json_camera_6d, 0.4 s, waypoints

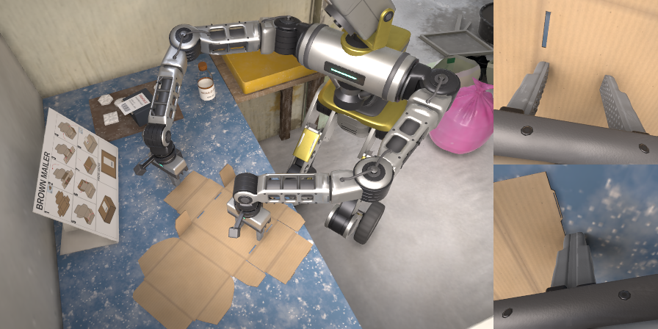R -222 53 1188, 10 63 77, -79 -42 45, 0. L 10 185 1070, 5 61 79, -80 -45 40, 57. Base. Camera 975, -5 -61 -79
{"right": {"position": [-0.222, 0.053, 1.188], "rotation": [-0.602, 0.654, -0.458, -0.792, -0.416, 0.447], "gripper": 0.000}, "left": {"position": [0.010, 0.185, 1.070], "rotation": [-0.596, 0.653, -0.468, -0.801, -0.447, 0.397], "gripper": 0.057}, "base": [0.000, 0.000, 0.000]}

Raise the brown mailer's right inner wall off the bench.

{"right": {"position": [-0.219, 0.047, 1.175], "rotation": [-0.603, 0.655, -0.456, -0.711, -0.182, 0.680], "gripper": 0.000}, "left": {"position": [0.010, 0.190, 1.080], "rotation": [-0.598, 0.654, -0.463, -0.799, -0.450, 0.398], "gripper": 0.058}, "base": [0.000, 0.000, 0.000]}
